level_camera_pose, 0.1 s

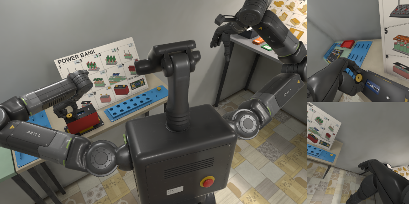R 265 422 765, 0 100 0, -27 0 96, 96, tips 15 -12 123, 21 106 124, 4 106 125, -13 107 122, -28 104 102. L -387 657 640, -1 100 0, 100 1 -3, 27, tips 15 -26 124, 23 -68 125, 6 -68 125, -10 -41 63, -22 -40 57. Base. Camera 761, -1 67 74, 100 2 0
R566605441500600500473500596096t500500500i500500500m500500500r500500500l500500500 L403664410499600500600501497027t500500500i500500500m500500500r500500500l500500500 B500500500

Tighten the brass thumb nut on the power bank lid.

L403664410499600500600501496025t500497500i500501500m500502500r500501502l501501502
